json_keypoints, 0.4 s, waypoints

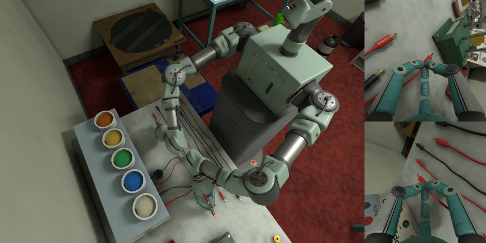R 521 -165 852, 0 -76 -65, 0 65 -76, 2, tips 0 -8 145, 10 3 146, -8 4 146. L 509 293 852, 5 75 -66, 3 65 76, 5, tips 0 10 147, 9 -6 147, -9 -6 147. Base. Camera 678 296 1788, -26 -40 -88, -86 51 2
{"right": {"points": [520.4, -73.7, 930.2, 520.9, -171.9, 860.3, 520.8, -157.5, 843.5], "thumb": [0.0, -7.8, 145.2], "index": [9.5, 3.5, 145.9], "middle": [-8.2, 4.1, 145.9]}, "left": {"points": [503.3, 202.6, 930.8, 509.1, 301.4, 861.7, 508.3, 284.8, 842.6], "thumb": [0.0, 9.9, 146.9], "index": [9.2, -6.3, 147.3], "middle": [-9.2, -6.2, 147.3]}, "base": [0.0, 0.0, 0.000]}

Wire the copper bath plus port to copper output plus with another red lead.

{"right": {"points": [520.3, -72.6, 943.0, 520.4, -168.9, 870.7, 520.3, -155.6, 855.7], "thumb": [0.0, -6.8, 144.7], "index": [4.4, 3.0, 143.9], "middle": [-4.0, 2.6, 143.7]}, "left": {"points": [503.4, 202.0, 943.7, 508.8, 298.0, 871.2, 508.1, 284.6, 856.3], "thumb": [0.0, 9.2, 146.5], "index": [4.2, -4.2, 145.3], "middle": [-4.3, -5.2, 145.4]}, "base": [0.6, 0.0, -0.001]}
